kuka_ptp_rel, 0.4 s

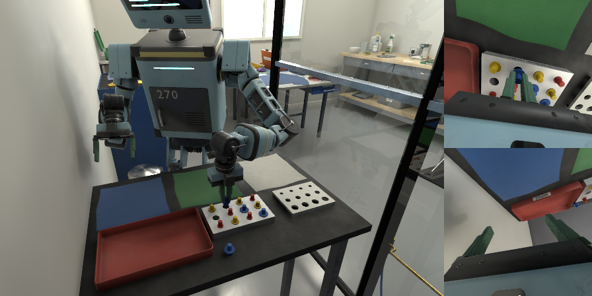R joints 29 13 -22 137 13 -102 14, 432 -141 193, 63 22 -75, -33 94 -1, 110. L joints 52 40 -45 103 54 -102 73, 445 258 69, -1 0 -100, -50 87 1, 13. Torso joints 489. Base. Camera 1164 374 629, -88 -15 -45, -17 99 -2

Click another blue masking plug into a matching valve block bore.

R: PTP_REL {A1 -0.02, A2 0.02, A3 0.05, A4 -0.02, A5 0.05, A6 0.04, A7 -0.02}
L: PTP_REL {A1 -0.07, A2 -0.11, A3 -0.10, A4 -0.39, A5 -0.19, A6 0.28, A7 -0.22}
L: GRIP(8.3)
